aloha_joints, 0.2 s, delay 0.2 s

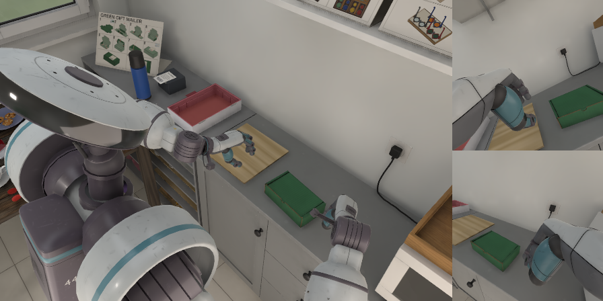R joints 22 35 -12 119 47 -65 24, 623 -173 974, 7 43 -90, 97 18 16, 0, tips 30 54 100, 26 60 154, 9 54 93. L joints 66 66 -85 135 -6 -62 96, 584 186 1001, 45 -14 -88, -89 0 -46, 41, tips 22 -27 153, 30 -88 155, 6 -88 154. Torso joints 548. Base. Camera -77 -515 1958, 46 56 -69, 77 -64 -1
[1.153, 1.155, -1.490, 2.348, -0.113, -1.079, 1.669, 0.34, 0.022, -0.027, 0.153, 0.030, -0.088, 0.155, 0.006, -0.088, 0.154, 0.386, 0.613, -0.213, 2.070, 0.816, -1.127, 0.425, 0.00, 0.030, 0.054, 0.100, 0.026, 0.060, 0.154, 0.009, 0.054, 0.093, 0.548, 0.000, 0.000, 0.000]

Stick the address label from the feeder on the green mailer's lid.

[1.127, 1.189, -1.482, 2.354, -0.173, -1.047, 1.707, 0.34, 0.022, -0.027, 0.153, 0.030, -0.088, 0.155, 0.006, -0.088, 0.154, 0.366, 0.640, -0.195, 2.088, 0.881, -1.103, 0.375, 0.00, 0.029, 0.055, 0.100, 0.026, 0.061, 0.154, 0.009, 0.054, 0.093, 0.548, 0.000, 0.000, 0.000]
